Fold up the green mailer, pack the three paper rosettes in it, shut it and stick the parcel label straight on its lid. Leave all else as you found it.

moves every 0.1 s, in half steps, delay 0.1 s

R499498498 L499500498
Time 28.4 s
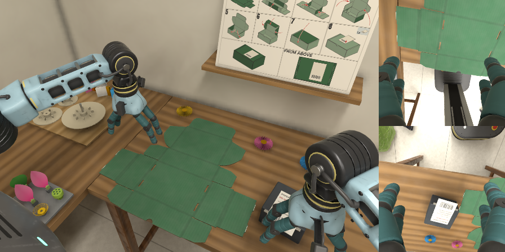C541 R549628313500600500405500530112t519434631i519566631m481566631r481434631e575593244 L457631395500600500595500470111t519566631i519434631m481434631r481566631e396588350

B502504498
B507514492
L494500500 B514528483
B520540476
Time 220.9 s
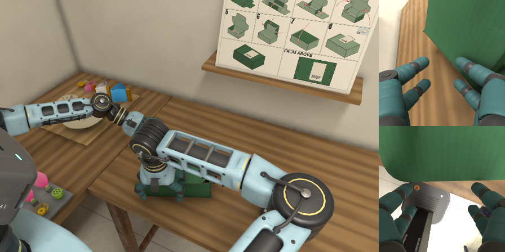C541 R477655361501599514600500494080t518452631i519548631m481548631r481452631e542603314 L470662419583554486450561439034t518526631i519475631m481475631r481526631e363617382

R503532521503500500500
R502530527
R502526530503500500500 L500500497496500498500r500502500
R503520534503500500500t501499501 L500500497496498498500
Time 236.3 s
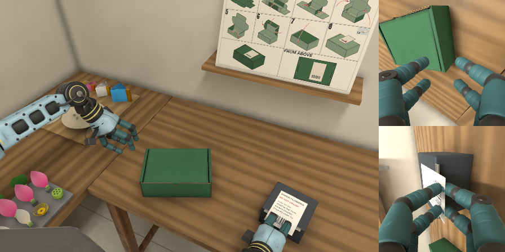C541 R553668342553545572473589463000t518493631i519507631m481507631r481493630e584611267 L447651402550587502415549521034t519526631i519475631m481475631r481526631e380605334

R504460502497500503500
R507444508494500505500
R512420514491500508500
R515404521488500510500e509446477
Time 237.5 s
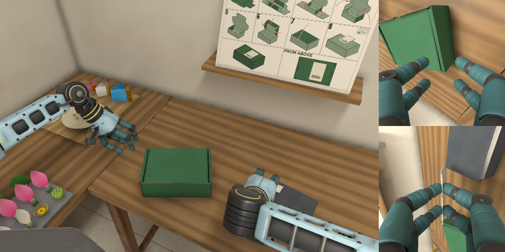C541 R541644357538561570472580446000t518494631i519507631m481507630r481494630e579598271 L447651402550587502415549521034t519526631i519475631m481475631r481526631e380606334

R400502562498472501500
R400502562498472501500
R401502563498472501500
R401502563498472501500
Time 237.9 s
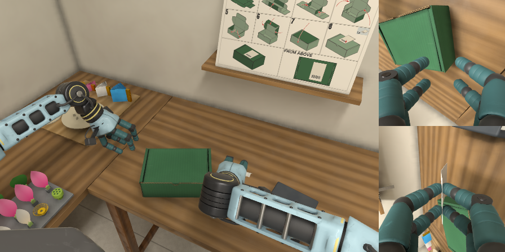C541 R524644368527562574480578441000t518494631i519507631m481507630r481494630e569599280 L447651402550587502415549521034t519526631i519475631m481475631r481526631e380606334

R401502563498472501500
R401502563500472503500e426516540
R401502563500470503500e421512536
R403502562501472502500e415514533
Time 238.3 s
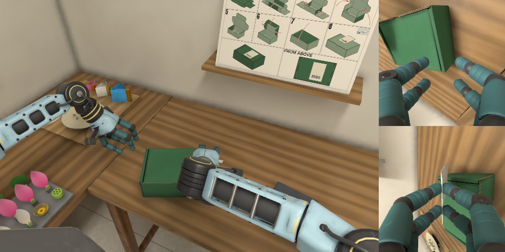C541 R507645379515564576489577437000t518494631i519507631m481507630r481494630e557601288 L447651402550587502415549521034t519526631i519475631m481475631r481526631e380605334

R418502552500476500500e424518525
R434500540500480500500
R461500523
hold
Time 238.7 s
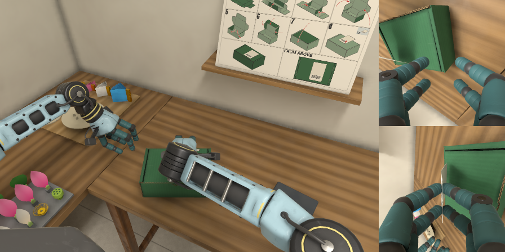C541 R492645389503565576498576435000t518494631i519507631m481507630r481494630e544603292 L447651402550587502415549521034t519526631i519475631m481475631r481526631e380606334

Ri500495498
hold
hold
R500498497501500502500
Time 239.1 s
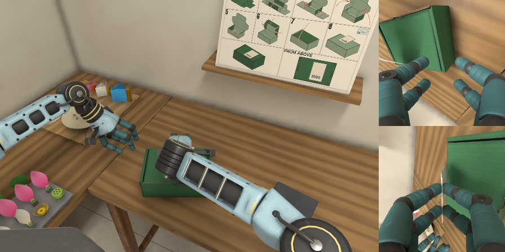C541 R490645391501565576499576435000t518494631i519507631m481507630r481494630e542604293 L447651402550587502415549521034t519526631i519475631m481475631r481526631e380606334

hold
R501504502 L506498498500500503500
R502516509 L517498498501502504500
R502530506 L533498501503504510500
R501542492503500500500 L549498505505506515500
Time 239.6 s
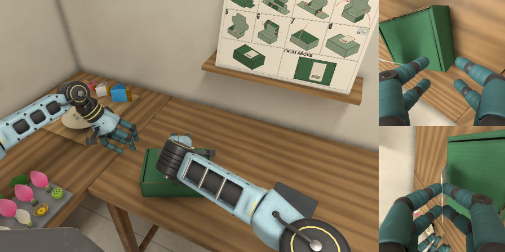C541 R490646391501564577499577436000t518494631i519507631m481507630r481494630e542605293 L448651402549587502415548521034t519526631i519475631m481475631r481526631e381605335

R500550476507500499500 L559496507506508519500
R503552466510500499500 L565496508504510520500
R501552465510500499500 L566496507505510522500
R500548469511500501500 L566496507505510522500e571472534
